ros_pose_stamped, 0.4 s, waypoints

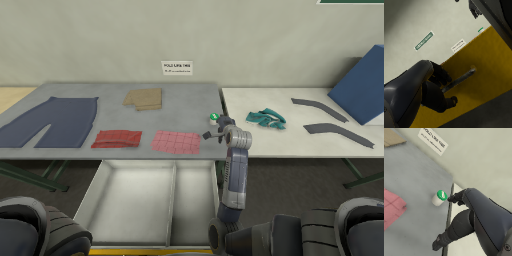R 527 -140 977, 31 0 -95, 95 0 31, 96, tips 15 -12 123, 21 101 126, 4 106 125, -13 107 122, -28 105 102. L 19 194 745, 76 1 -65, -65 2 -76, 36, tips 15 -21 124, 21 -72 125, 4 -72 125, -13 -73 122, -28 -75 109. Base. Head 0 50. Camera 108 1 1493, 64 0 -76, 0 -100 0
right_pose: {position: {x: 0.5273, y: -0.1396, z: 0.9766}, orientation: {x: 0.699, y: 0.698, z: 0.109, w: 0.110}}
right_gripper: {position: 0.0960}
right_thumb: {thumb_x: 0.0151, thumb_y: -0.0122, thumb_z: 0.1230}
right_index: {index_x: 0.0208, index_y: 0.1009, index_z: 0.1257}
right_middle: {middle_x: 0.0041, middle_y: 0.1061, middle_z: 0.1254}
right_ring: {ring_x: -0.0129, ring_y: 0.1068, ring_z: 0.1216}
right_little: {little_x: -0.0278, little_y: 0.1045, little_z: 0.1021}
left_pose: {position: {x: 0.0189, y: 0.1941, z: 0.7451}, orientation: {x: -0.637, y: 0.647, z: -0.292, w: 0.301}}
left_gripper: {position: 0.0358}
left_thumb: {thumb_x: 0.0151, thumb_y: -0.0212, thumb_z: 0.1244}
left_index: {index_x: 0.0214, index_y: -0.0723, index_z: 0.1253}
left_middle: {middle_x: 0.0037, middle_y: -0.0719, middle_z: 0.1251}
left_ring: {ring_x: -0.0126, ring_y: -0.0728, ring_z: 0.1215}
left_little: {little_x: -0.0276, little_y: -0.0746, little_z: 0.1092}
base: {forward: 0.0000, left: 0.0000, turn_left: 0.000}
head: {pan: 0.003, tilt: 0.870}

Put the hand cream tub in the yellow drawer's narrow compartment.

right_pose: {position: {x: 0.5352, y: -0.1406, z: 0.9770}, orientation: {x: 0.700, y: 0.699, z: 0.103, w: 0.104}}
right_gripper: {position: 0.0939}
right_thumb: {thumb_x: 0.0151, thumb_y: -0.0052, thumb_z: 0.1249}
right_index: {index_x: 0.0208, index_y: 0.1005, index_z: 0.1256}
right_middle: {middle_x: 0.0041, middle_y: 0.1050, middle_z: 0.1254}
right_ring: {ring_x: -0.0128, ring_y: 0.1038, ring_z: 0.1216}
right_little: {little_x: -0.0278, little_y: 0.1025, little_z: 0.1031}
left_pose: {position: {x: -0.0046, y: 0.1944, z: 0.7719}, orientation: {x: -0.642, y: 0.639, z: -0.304, w: 0.294}}
left_gripper: {position: 0.0357}
left_thumb: {thumb_x: 0.0148, thumb_y: -0.0211, thumb_z: 0.1238}
left_index: {index_x: 0.0216, index_y: -0.0725, index_z: 0.1253}
left_middle: {middle_x: 0.0037, middle_y: -0.0729, middle_z: 0.1251}
left_ring: {ring_x: -0.0126, ring_y: -0.0722, ring_z: 0.1219}
left_little: {little_x: -0.0278, little_y: -0.0748, little_z: 0.1092}
base: {forward: 0.0000, left: 0.0001, turn_left: 0.000}
